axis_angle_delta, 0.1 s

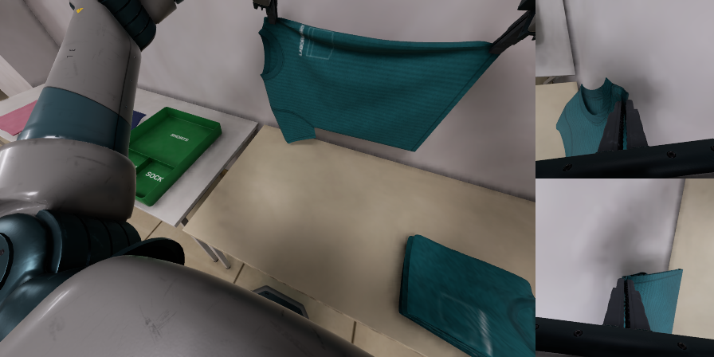R 852 -258 549, 69 -9 -72, -72 1 -69, 4. L 866 357 550, 68 19 -70, 72 -2 70, 6. Base. Head 25 52. Camera 126 32 711, 55 26 -79, 42 -91 0

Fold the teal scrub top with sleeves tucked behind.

right position: 1.4 -0.6 0.1; rotation: -0.03 -0.73 0.69 1.5; gripper: 0.1
left position: 0.3 -0.6 0.0; rotation: -0.03 -0.73 0.69 1.5; gripper: 0.7
base: 0.0 0.0 0.0
head: -0.1 0.0
